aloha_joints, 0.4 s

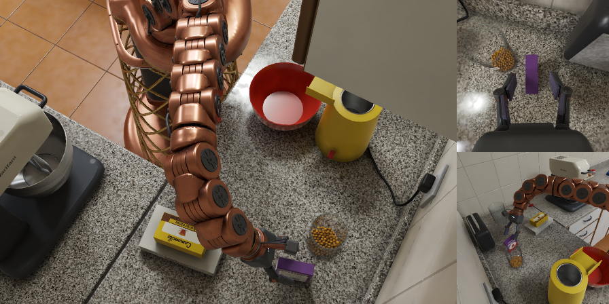R joints -21 23 19 3 28 28 -80, 819 95 98, 30 58 -76, 89 -45 0, 62. Torso joints 573. Camera 1036 -93 1250, -41 10 -91, 26 97 -1
[-0.370, 0.408, 0.331, 0.055, 0.490, 0.495, -1.391, 0.65, 0.573]

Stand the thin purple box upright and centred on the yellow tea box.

[-0.382, 0.416, 0.329, 0.071, 0.510, 0.466, -1.407, 0.41, 0.574]
